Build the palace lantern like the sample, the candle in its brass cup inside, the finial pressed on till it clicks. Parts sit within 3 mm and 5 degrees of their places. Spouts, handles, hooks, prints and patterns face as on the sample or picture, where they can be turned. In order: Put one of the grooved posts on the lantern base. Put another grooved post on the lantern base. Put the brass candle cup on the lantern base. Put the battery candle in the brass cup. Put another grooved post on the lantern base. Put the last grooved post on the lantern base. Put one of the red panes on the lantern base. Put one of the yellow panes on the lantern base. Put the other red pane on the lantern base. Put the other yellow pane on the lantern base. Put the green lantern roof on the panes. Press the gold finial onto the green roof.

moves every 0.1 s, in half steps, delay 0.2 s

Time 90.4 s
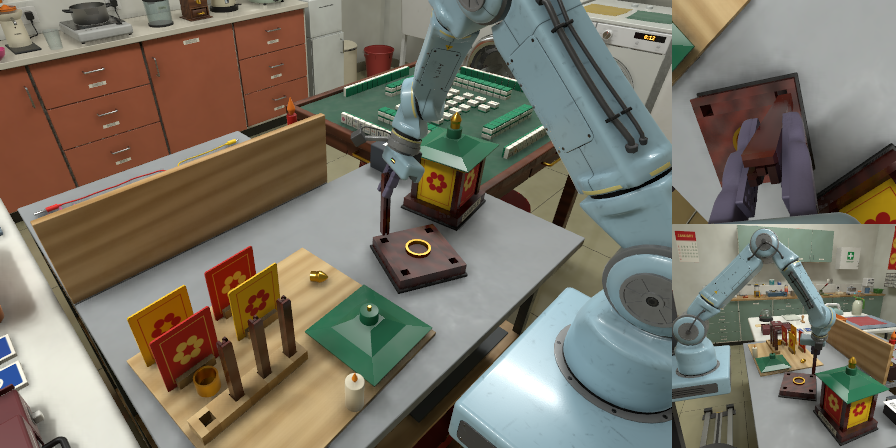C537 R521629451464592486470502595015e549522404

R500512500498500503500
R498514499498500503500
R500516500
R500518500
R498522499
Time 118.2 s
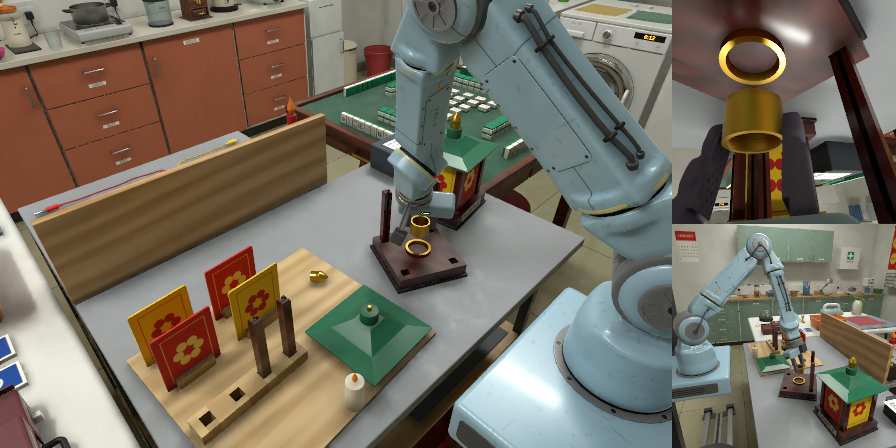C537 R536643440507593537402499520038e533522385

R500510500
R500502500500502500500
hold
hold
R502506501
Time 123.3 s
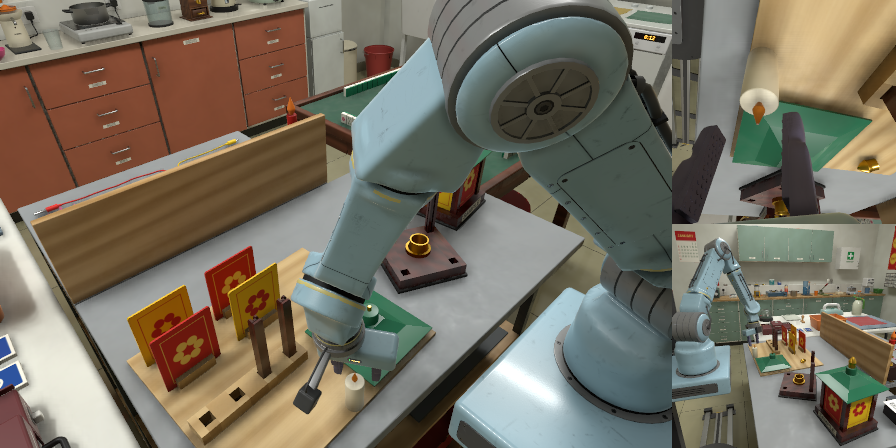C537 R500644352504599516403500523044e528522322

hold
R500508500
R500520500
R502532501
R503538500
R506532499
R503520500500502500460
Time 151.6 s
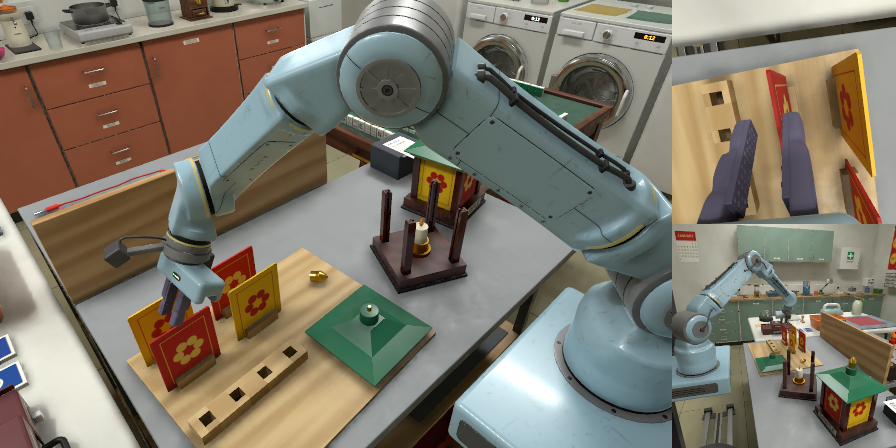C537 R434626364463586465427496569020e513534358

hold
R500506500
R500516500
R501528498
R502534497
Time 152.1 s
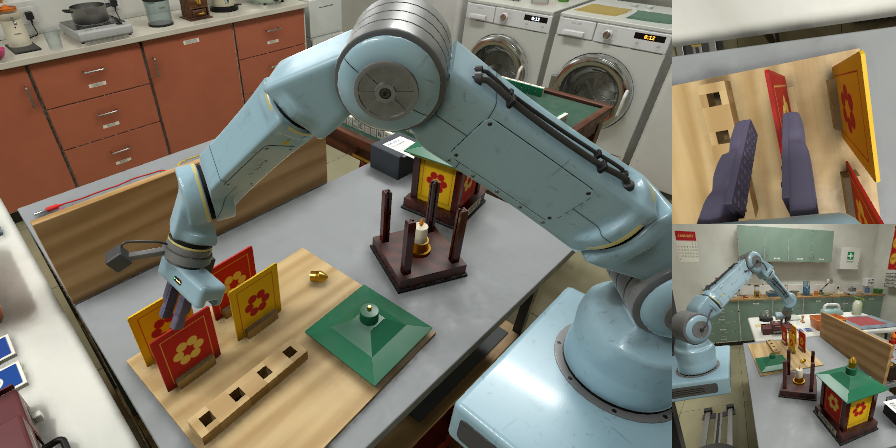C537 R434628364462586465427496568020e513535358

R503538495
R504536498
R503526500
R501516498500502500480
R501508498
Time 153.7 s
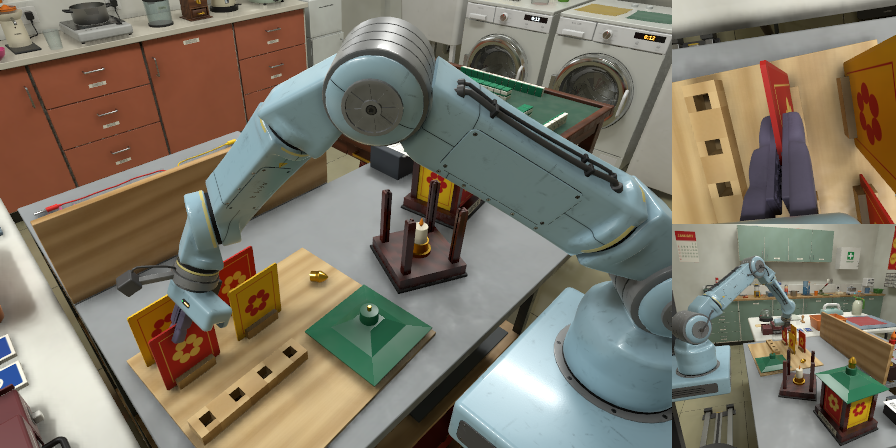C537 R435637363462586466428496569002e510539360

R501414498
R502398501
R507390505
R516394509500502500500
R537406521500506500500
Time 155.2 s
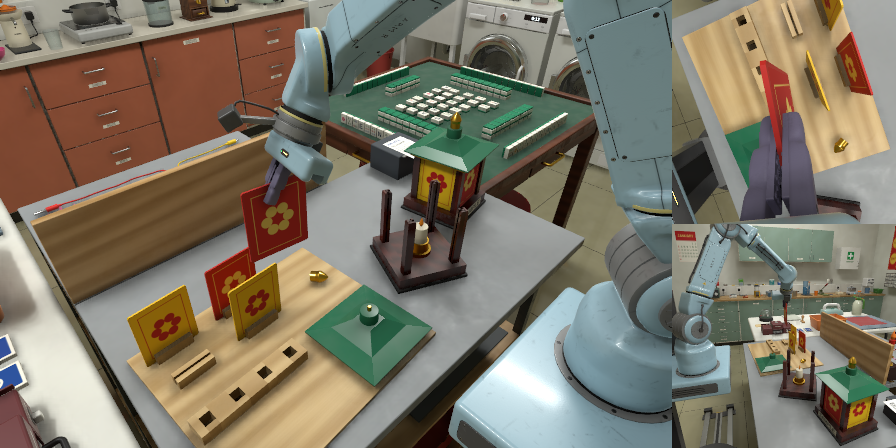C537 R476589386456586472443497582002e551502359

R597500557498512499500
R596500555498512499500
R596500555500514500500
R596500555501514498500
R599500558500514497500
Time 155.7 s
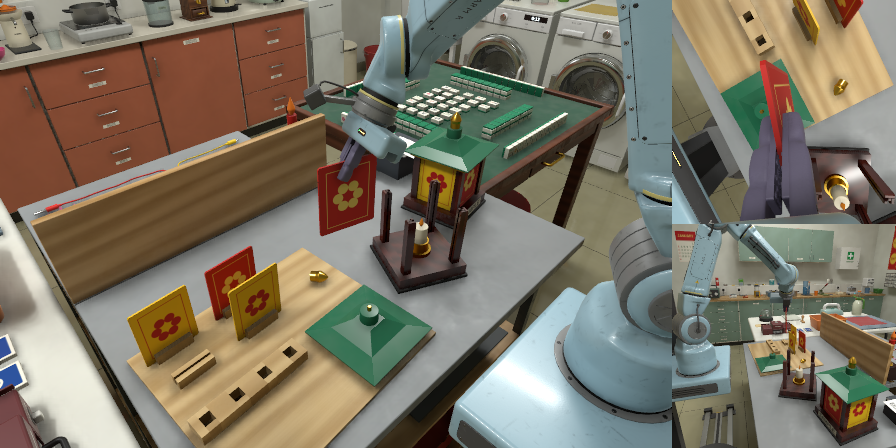C537 R502589401454586477453498588002e565497362

R597500557498512499500
R596502555498512499500
R592508553498512499500
R586516549500510500500
R568526539500508500500
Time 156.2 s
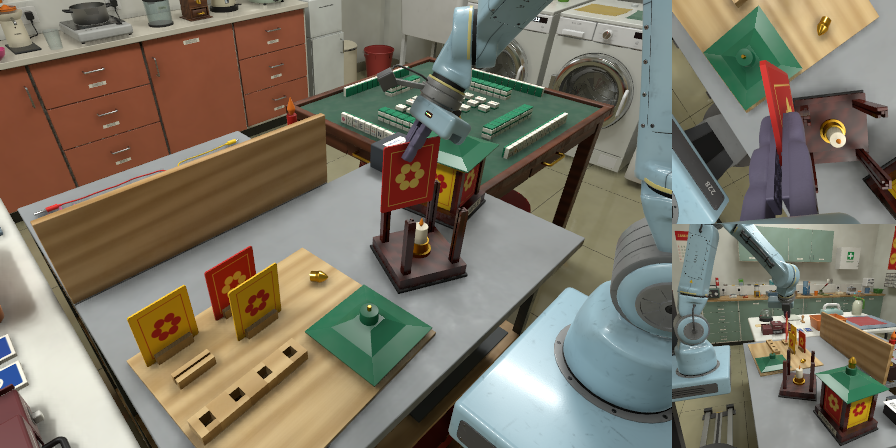C537 R528589416452586482464499593002e575495366

R546532525
R524530515501502498500
R510522507
hold
R500504500
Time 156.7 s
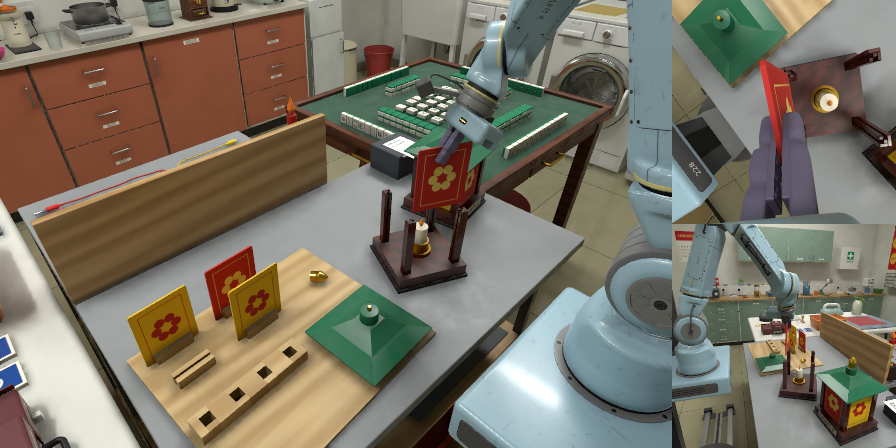C537 R541596424451586485469499595002e574497373

hold
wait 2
R500502500
R498506499
R498510499
R500510500e487506505
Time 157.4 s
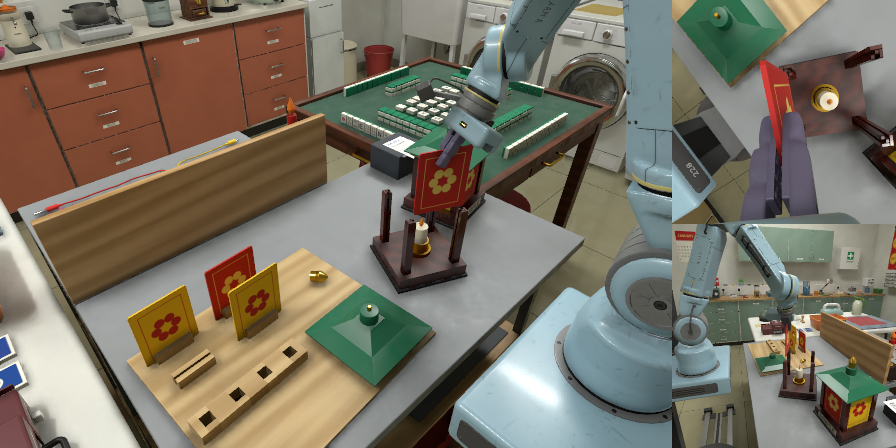C537 R542598424451586485469499595002e573497374

R500510500
R498508499
R501508498
R501510498
R500510500
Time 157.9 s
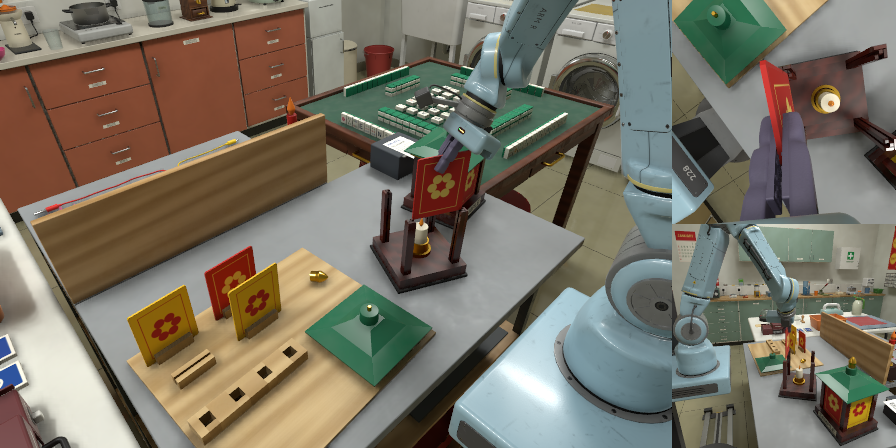C537 R541600424451586485469499595002e571498375

R500508500
hold
hold
hold
R499510502
R500524500
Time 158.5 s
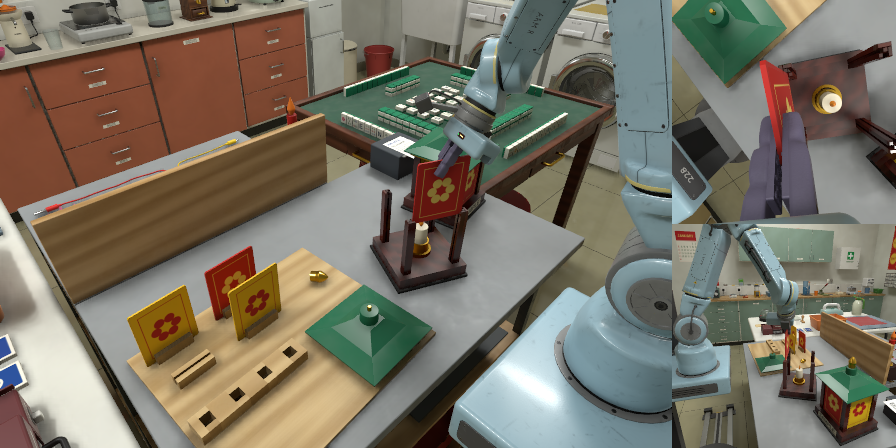C537 R542602424451586485469499595002e570499376

R500544500
R500560500
R500568500
R500570500
R500570500497500500500
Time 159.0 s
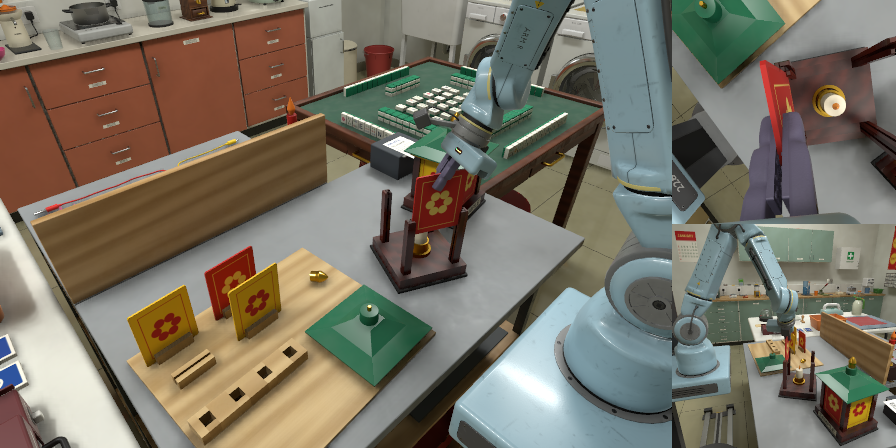C537 R541611424451586485469499595002e565502383

R500568500
R500556500500500500500
R500540497
R500526500
R500516500
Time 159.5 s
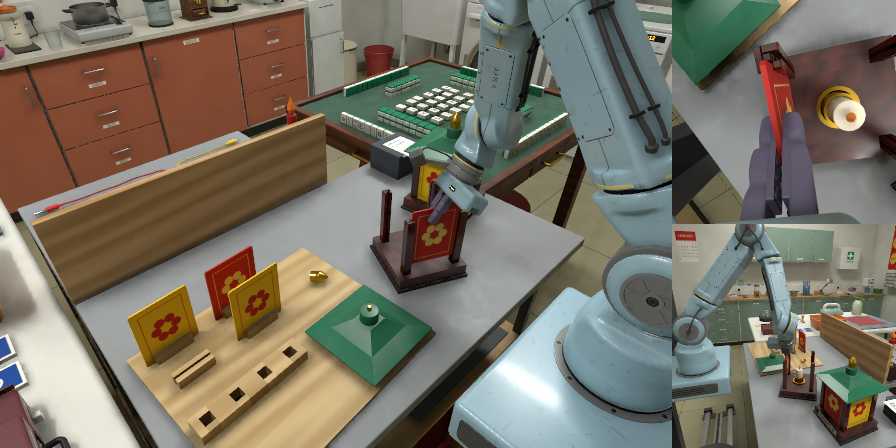C537 R541629424452586485469499595002e557513397

R500508500
hold
R500500500
hold
R500500500500500500514
hold
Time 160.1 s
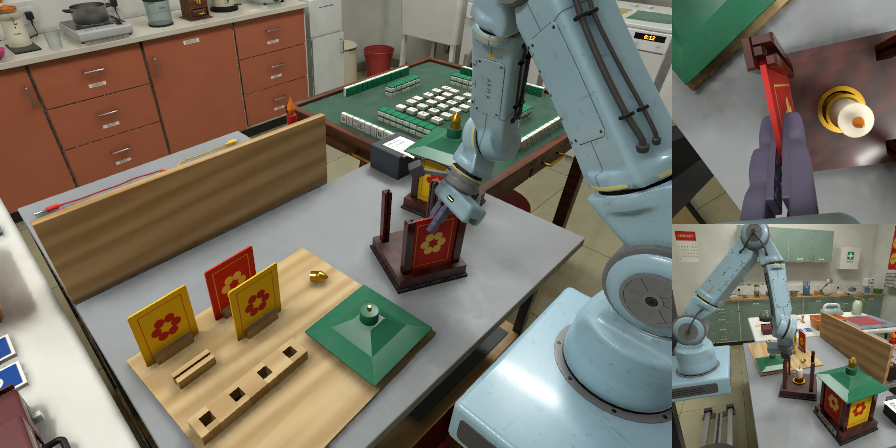C537 R541633424452586485469499595002e555516400

hold
hold
hold
R498496503
R498492506
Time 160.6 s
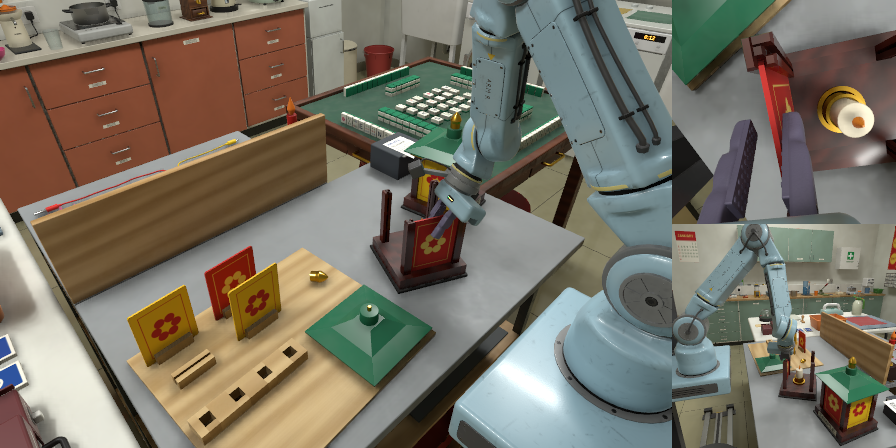C537 R541633424452586485469499595020e555516400

R498486506
R499476504
R498454503
R494434501
R471428489500496500500
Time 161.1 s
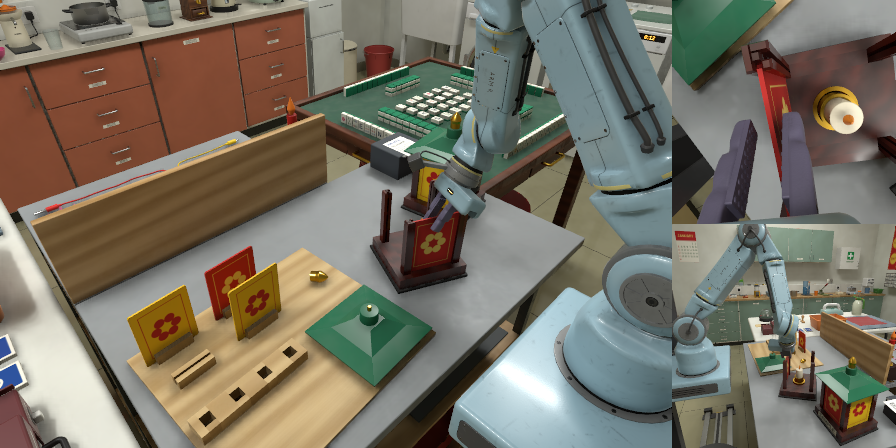C537 R541629425452586485469499595020e556514398

R441438476500492500500
R418460467500488500500
R407482461502484501500
R401494459502482501500
R401498457502482501500
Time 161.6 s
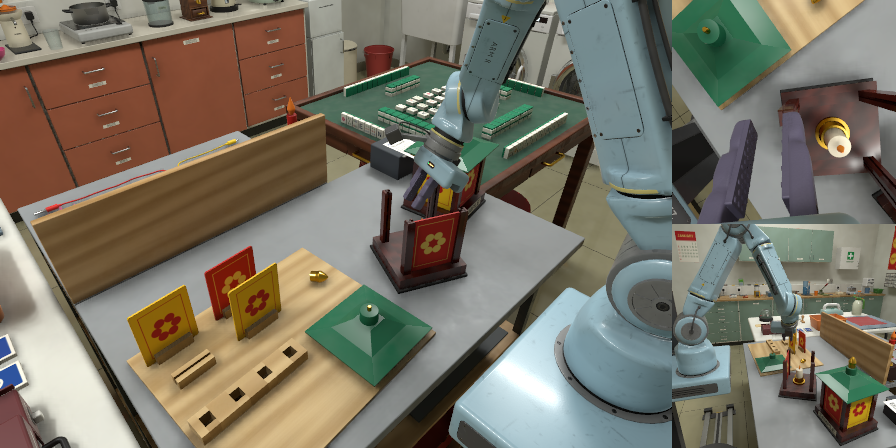C537 R527614420453586482463499593020e559505383

R401500457502484501500
R402500458502484501500e452516474
R401500457500482500500
R401500457502482501500
R401502459500484503500
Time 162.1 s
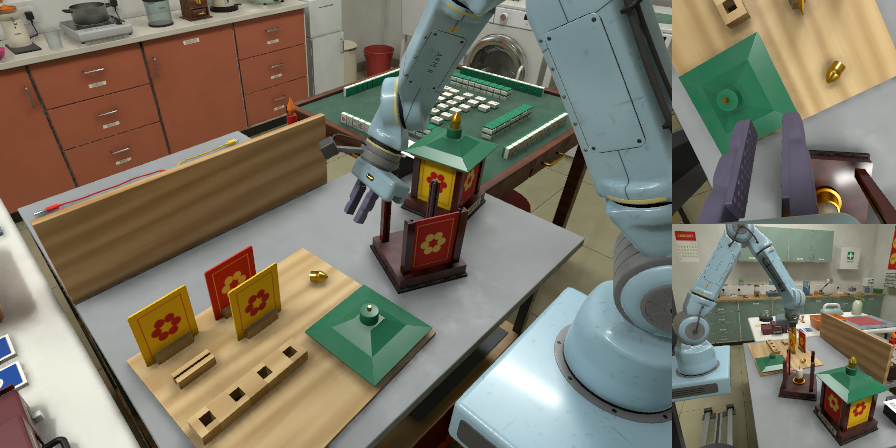C537 R500613408456586475448498585020e549507375

R401504459502484501500
R401508457502482501500
R407516459500484503500
R413528463500484503500
R422538469500486500500
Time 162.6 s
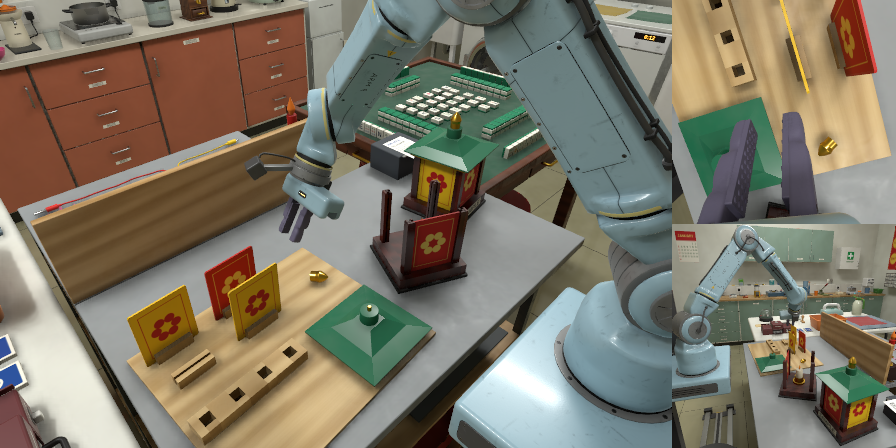C537 R476614398459586470436497577020e536514370

R444544475500490500500
R468544487502494501500
R486534495
R494524498
R500512500
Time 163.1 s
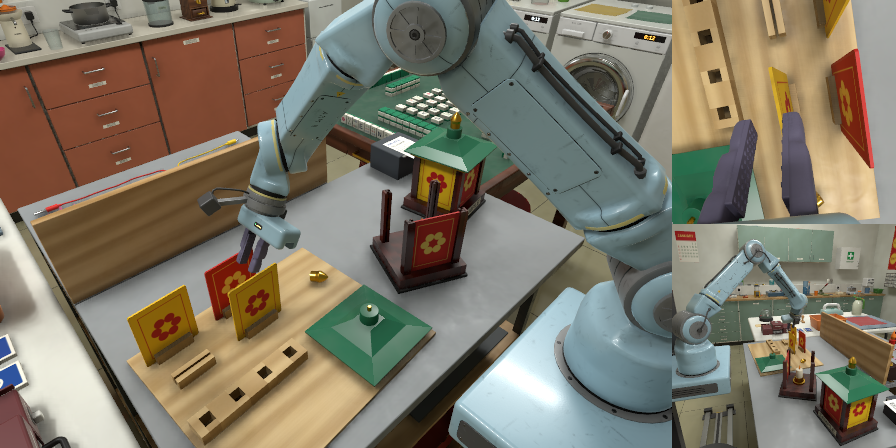C537 R458625390463586466428496569020e523525369

hold
hold
hold
R500512500
R501524498
R502540497
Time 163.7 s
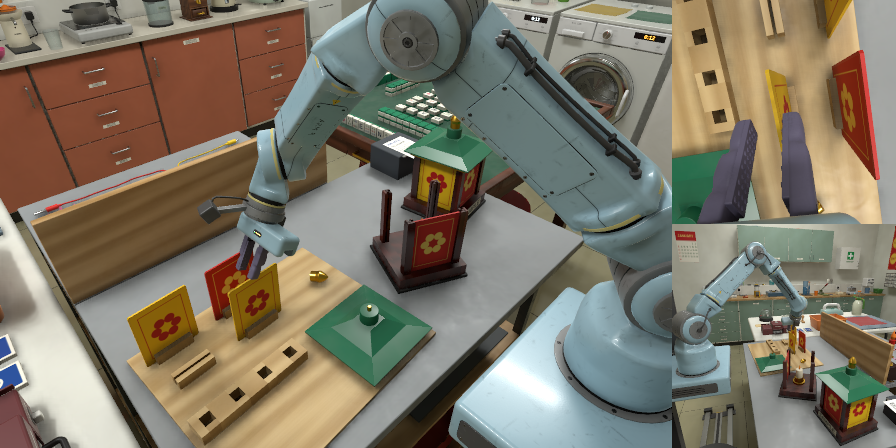C537 R458627390462586466428496569020e522527370

R502546497
R502540497
R501524498499498502480
R502512497
R501506498498500499500
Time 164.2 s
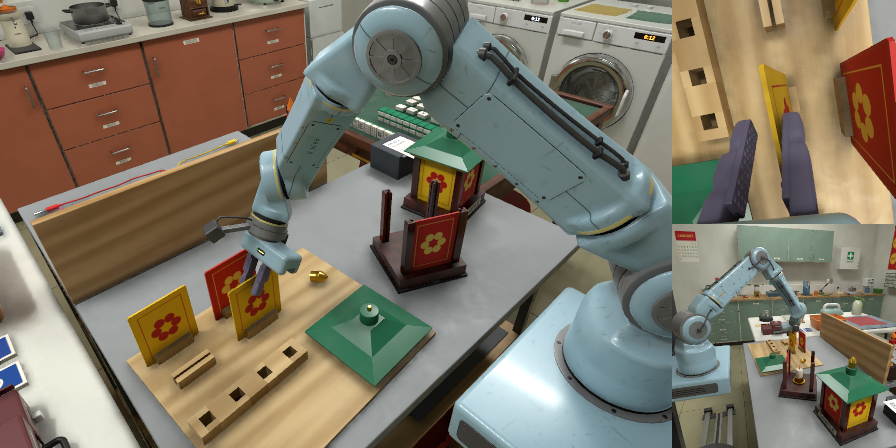C537 R458637389462586466428496569020e518532372

hold
hold
hold
hold
R500490500
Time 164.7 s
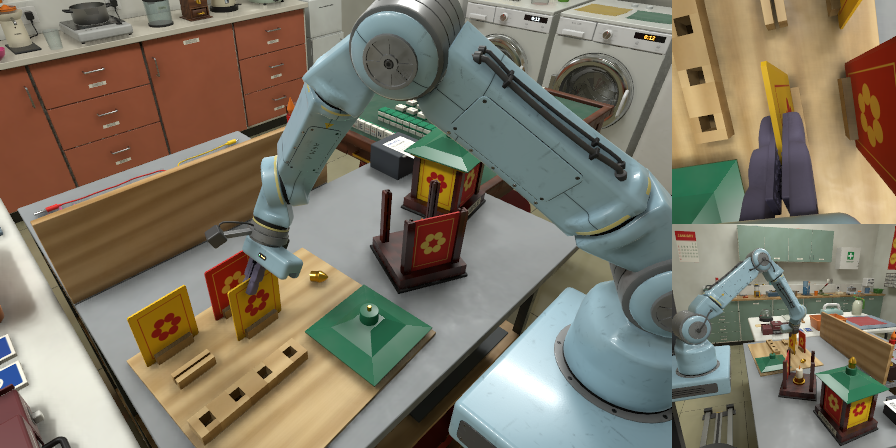C537 R459639389463586465427496569002e518533373

R501476498
R501456498
R503440500500498500500e522468479
R508420503500488500500
R514406505500478500500
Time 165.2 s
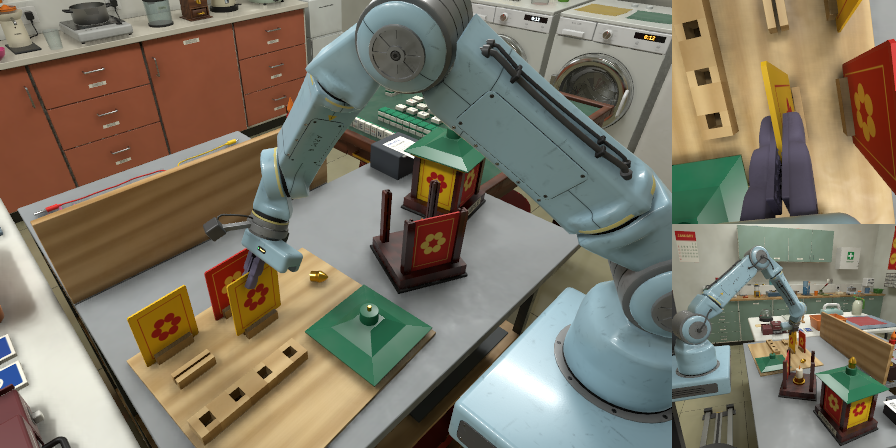C537 R459635389463586465428496569002e520530372

R524400515500472500500
R537406521498466499500
R552414530498464499500
R565426539500464497500
R578442546501464498500
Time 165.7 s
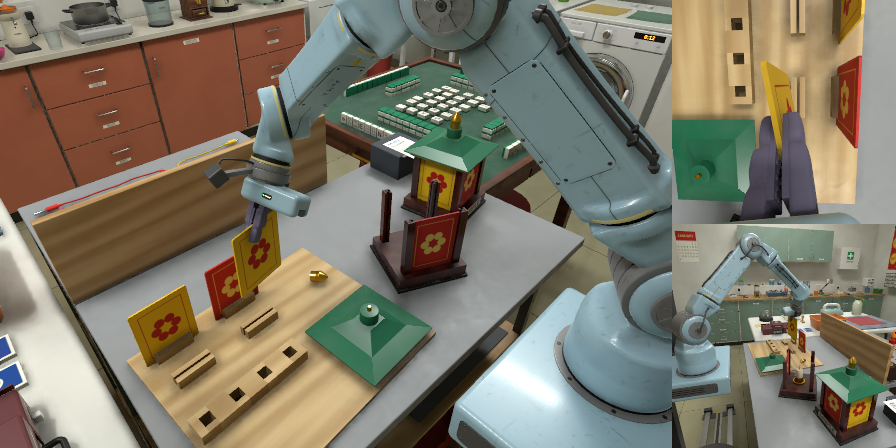C537 R464609391471586458415496552002e530519370

R585460550500464500500
R591474555498462499500
R593486556498462499500
R593494559498464499500
R598498559500464497500
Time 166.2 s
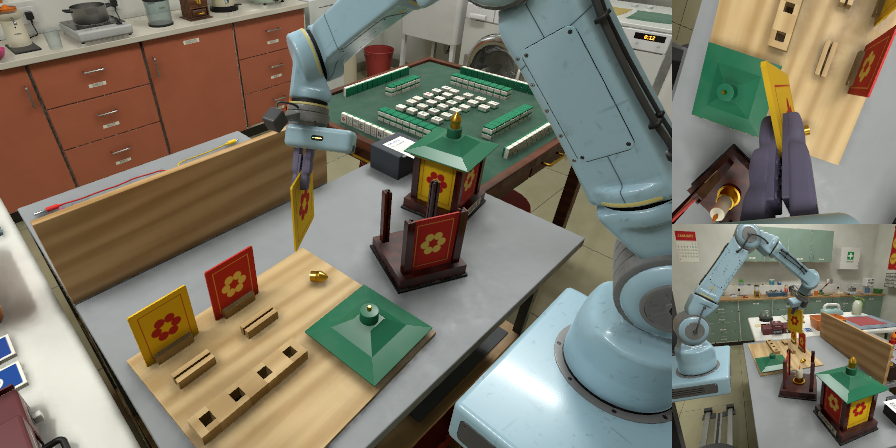C537 R483595402485586452403497525002e543512378

R596502558500462497500
R594502557501462498500
R588502555501466498500
R585502553498468499500
R568506543498476499500
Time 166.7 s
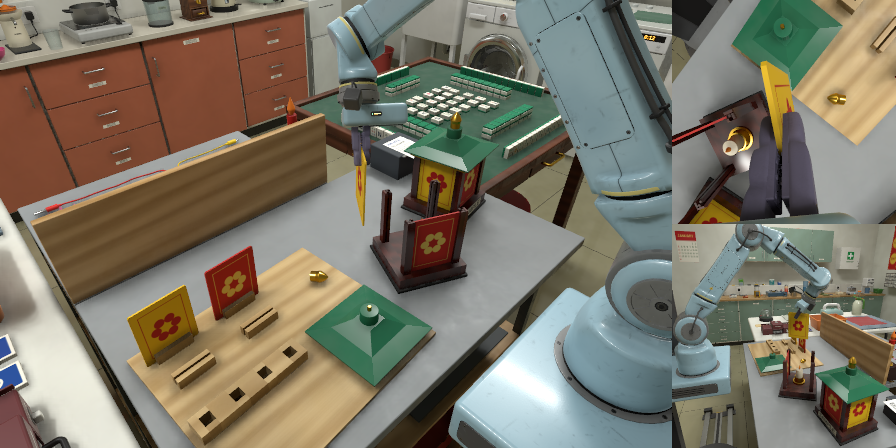C537 R508594417503586450400498491002e551511388

R553512533501486498500e507504515
R532514518e500504507
R516514509500498500500
R504510505
hold
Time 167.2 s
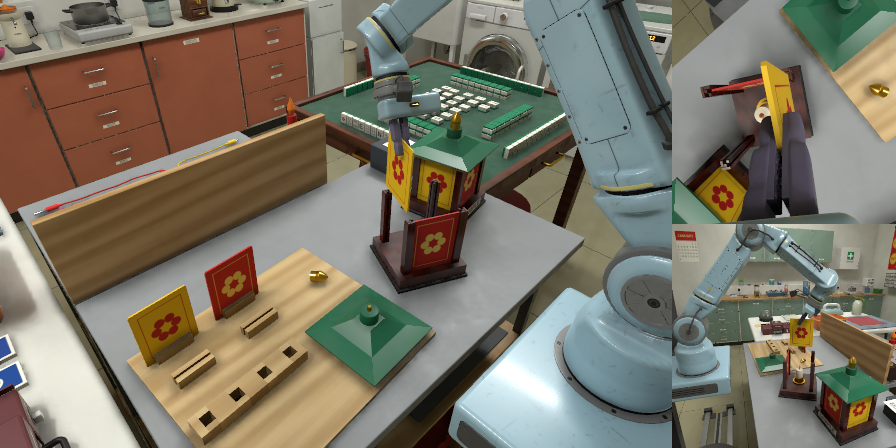C537 R527596429514587452405499470002e555512393

hold
hold
R500502500
R501506498
R501510498
R500512500
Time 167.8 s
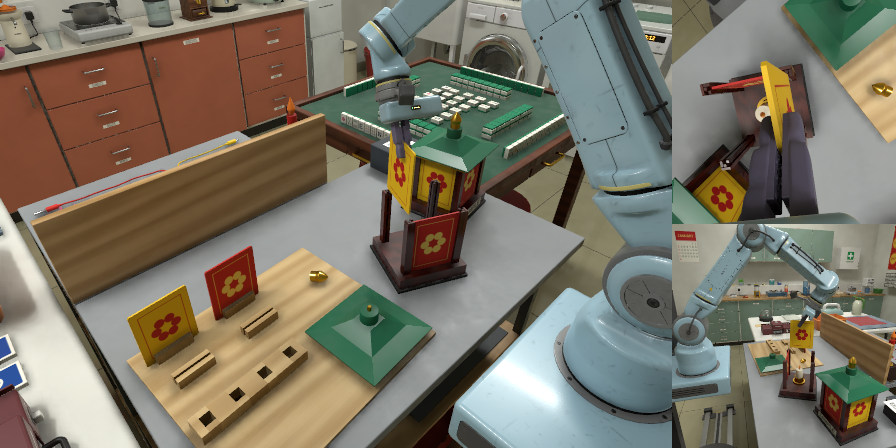C537 R528598430514586452405499470002e555512394

R500512500
R500510500
R500510500
R500510500
R500508500
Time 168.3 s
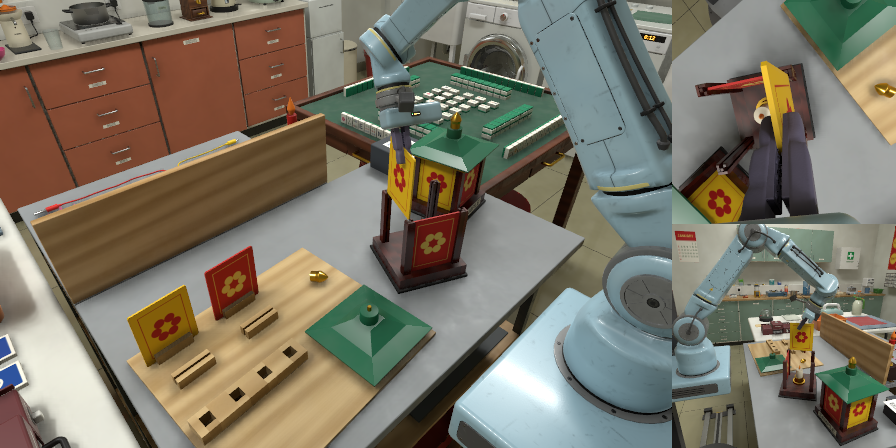C537 R528600430514586452405499470002e554513394

R500504500
hold
hold
R500510500
R500524500
R500544500
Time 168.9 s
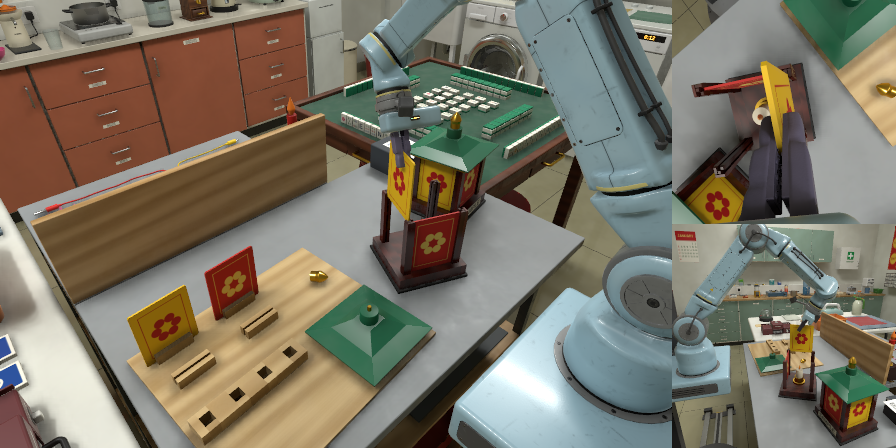C537 R528602430514586452405499470002e553514395

R502558501
R502568501
R500570500
R500570500
R500568500
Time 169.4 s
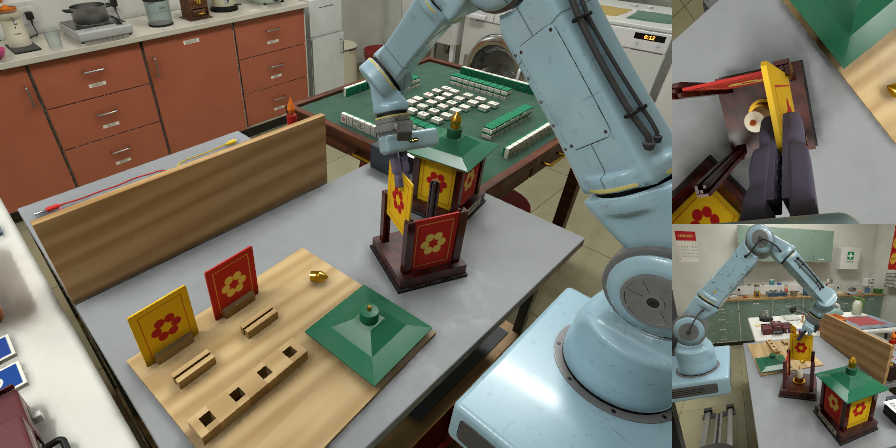C537 R528615430514586452405499470002e550519399

R500554500
R500540500
R500526500
R500518500
R500508500
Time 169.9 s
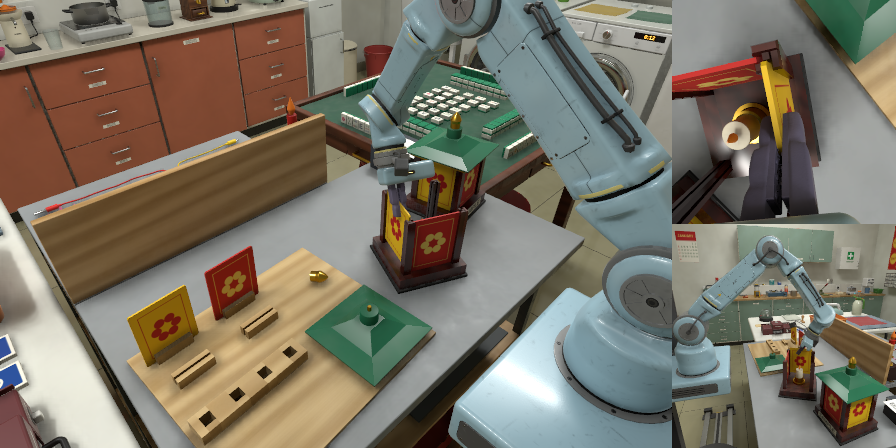C537 R528631430514586452405499470002e545527405

hold
hold
R500502500500500500514
hold
hold
hold
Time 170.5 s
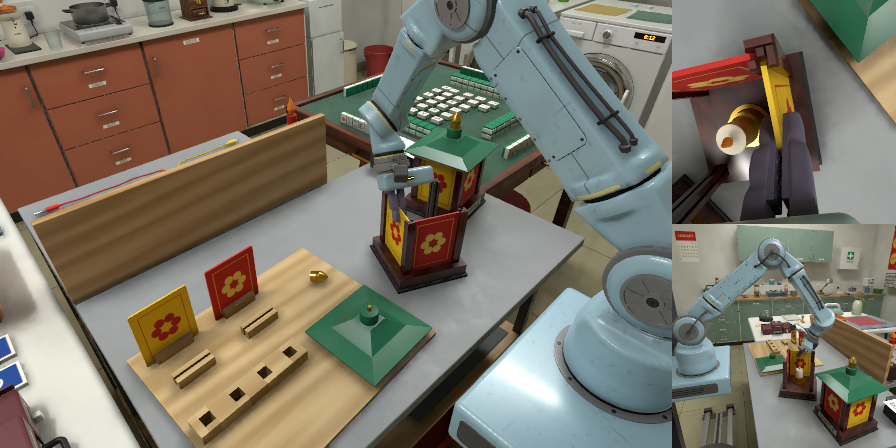C537 R528633430514586452405499470002e544528406

hold
hold
R497498500
R494494498
R494488498
R496482499
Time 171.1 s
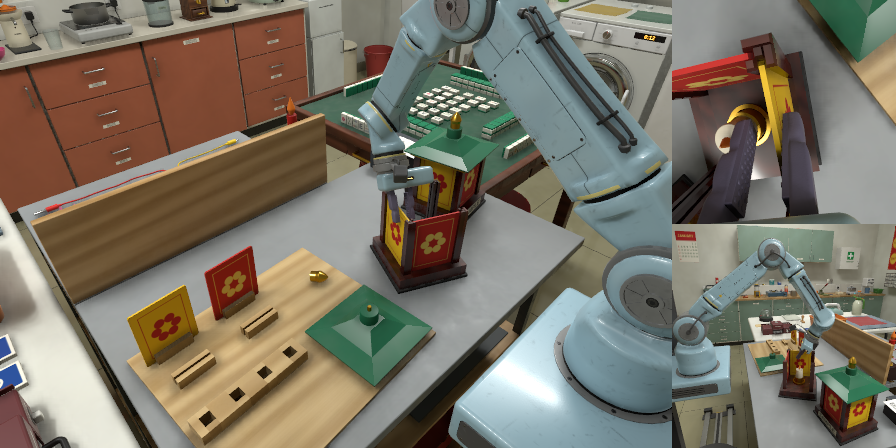C537 R528633430514586452405499470020e544528406

R498466499
R497442498
R477438491500504500500
R443454480500514500500
R413476470499524502500
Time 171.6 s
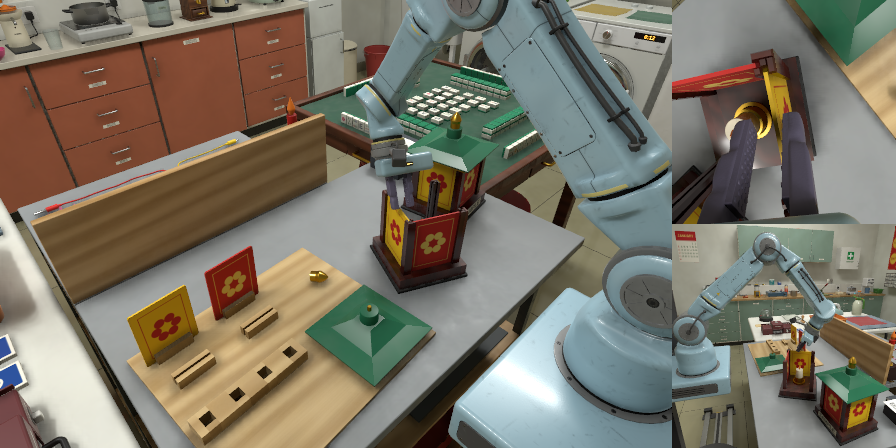C537 R526623429514587452405499470020e546524403

R407490466499532502500
R412498469499534502500
R409500470499536502500
R407502468502536501500e464510472
R410500468502536501500e463510469
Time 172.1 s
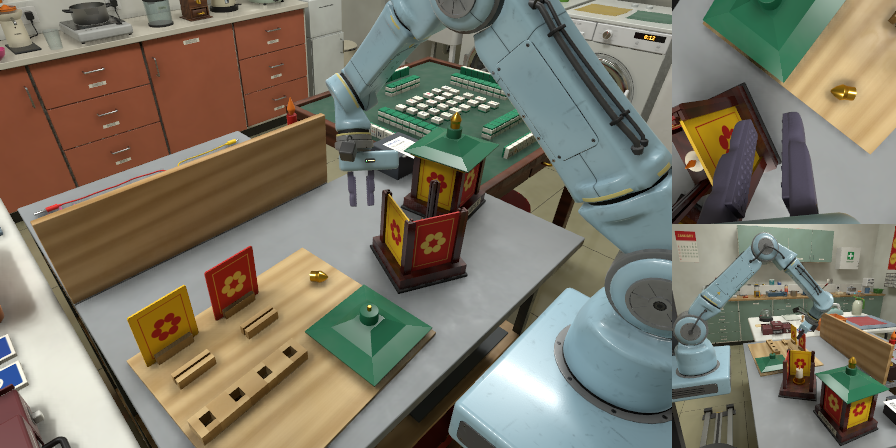C537 R504618421501586449400498495020e541523397

R409500470500536503500
R409500470499538502500
R409500470500536503500
R409500470500536503500
R410502471502536501500
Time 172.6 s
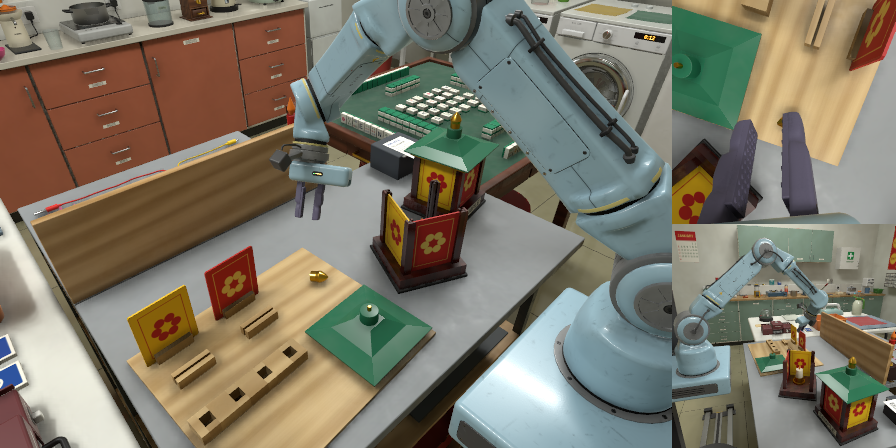C537 R479618413483586452404497529020e532526389

R410504471502536501500
R412508472502536501500
R418516474500534503500
R432526479500528503500
R450534484502520501500
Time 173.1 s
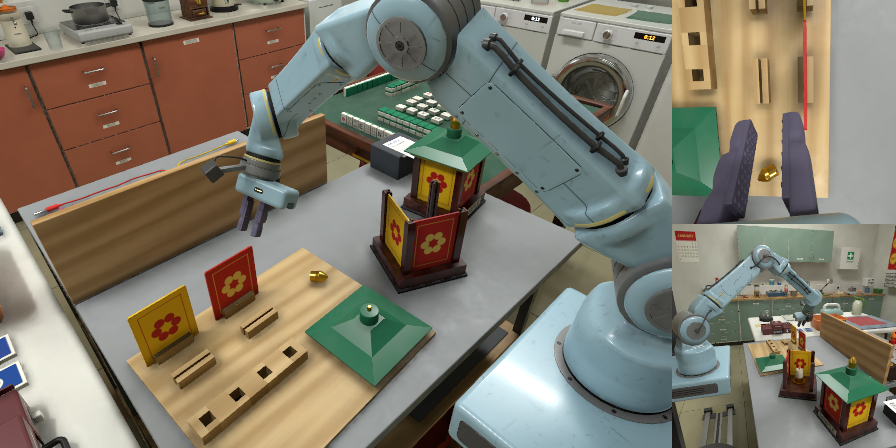C537 R455619405468586461419497559020e522530380

R467534491500512500500
R487528498
R497516500
R500506500
hold
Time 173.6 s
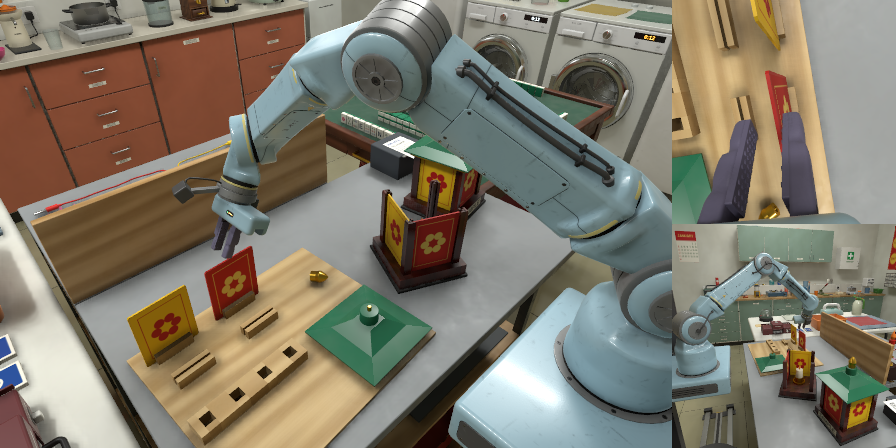C537 R445627402463586465427497569020e516537376

hold
R500506500
R501516498
R502528497502500501500
R502536497
R504538498
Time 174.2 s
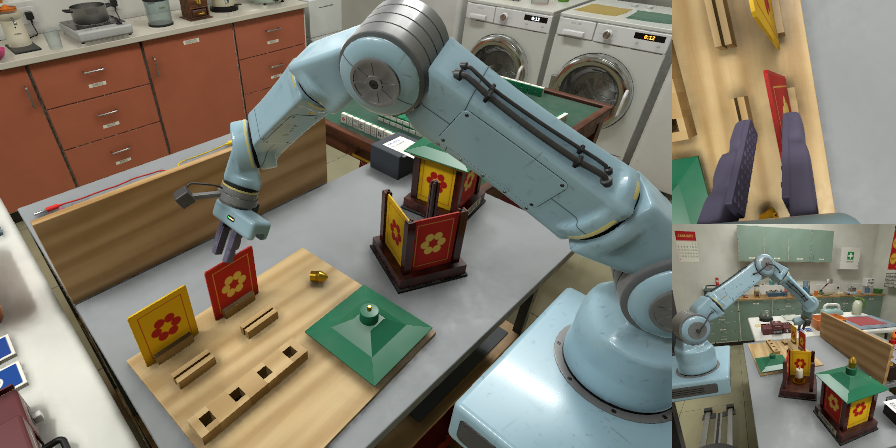C537 R445629402462586465427496569020e515538377

R504536498
R501526498
R501516498500500500480
R503508500
Re495502494
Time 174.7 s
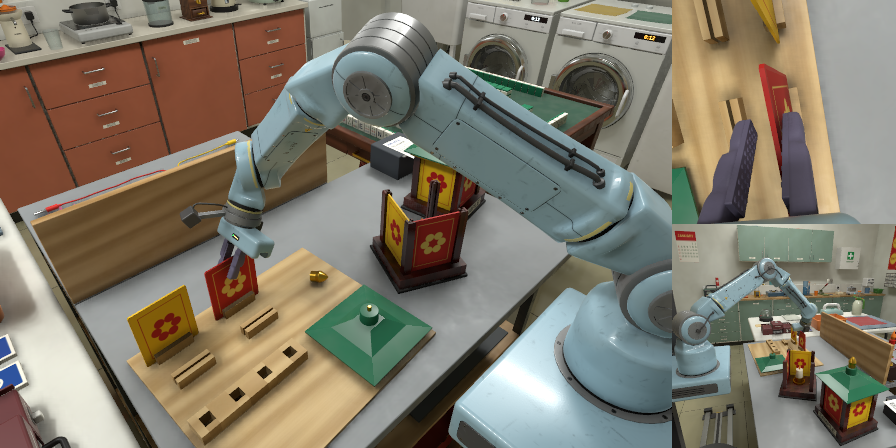C537 R446638401462586466427495569020e513542378

R501502498
hold
hold
hold
hold
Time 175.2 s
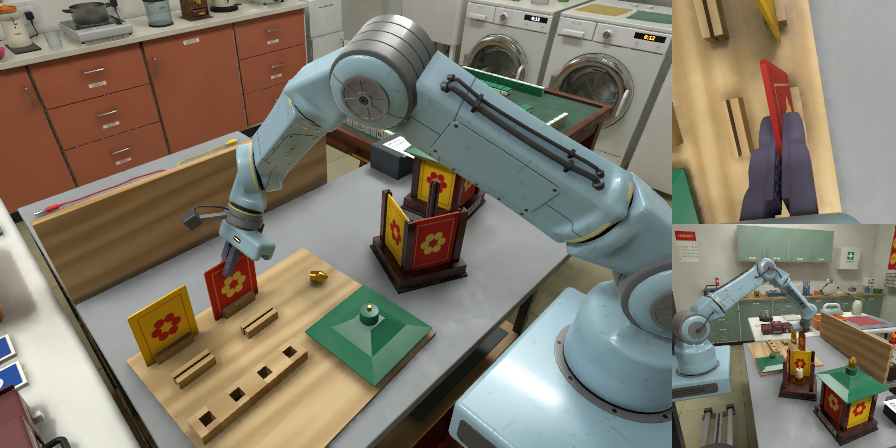C537 R446639401462586466428495569002e512543377

hold
R500490500
R500476500
R500454500
R503436500
R506416502500504500500
R511404505498508499500
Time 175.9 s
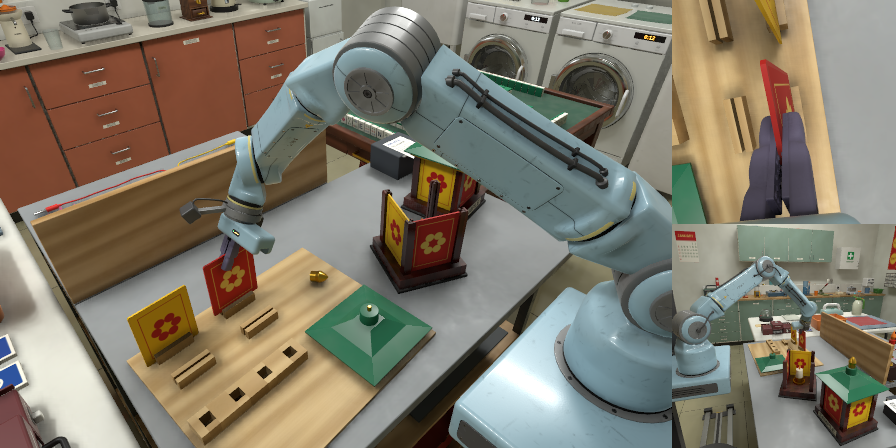C537 R446634401462586466427495569002e514540376

R522400513498510499500
R534402521498512499500
R548408529500512500500
R559420534500512500500
R573432542498514499500
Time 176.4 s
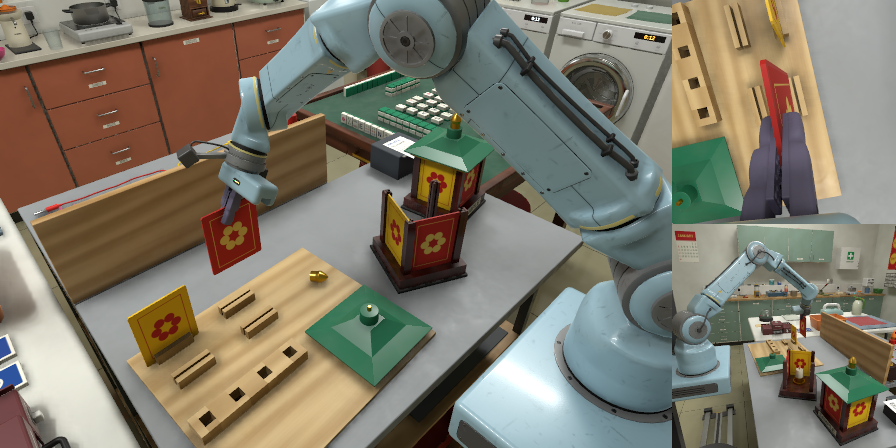C537 R451608403460586468433496574002e524525372

R582446546498514499500
R589460551498514499500
R591472552498514499500
R594482554500512497500
R594490554500512497500
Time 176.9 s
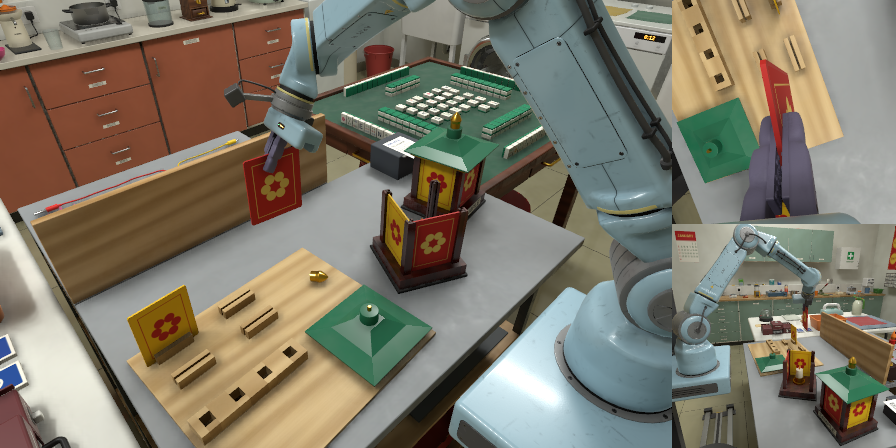C537 R471592414456586472443497582002e539512373

R594494554500514500500
R596498555500514500500e536488515
R595500553498512499500
R592502553498512499500
R596500555498514499500
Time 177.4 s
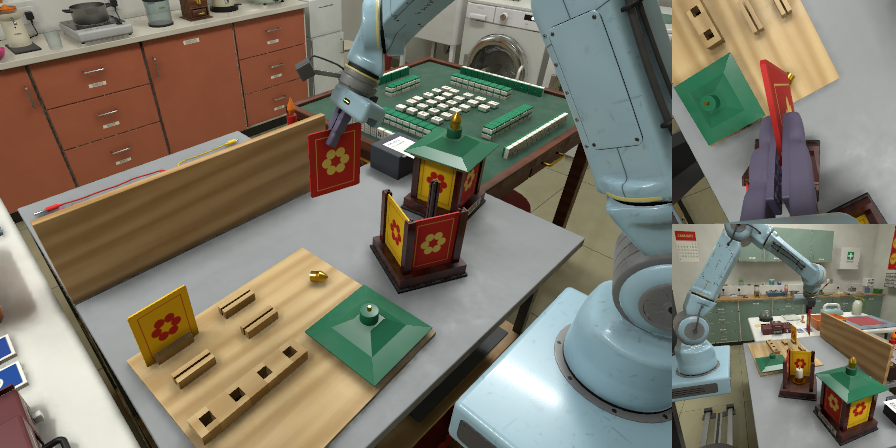C537 R497589430454586478453498588002e551506377

R595502553498514499500
R589508551500512500500
R581516548500510500500
R567526537498508499500
R548532526
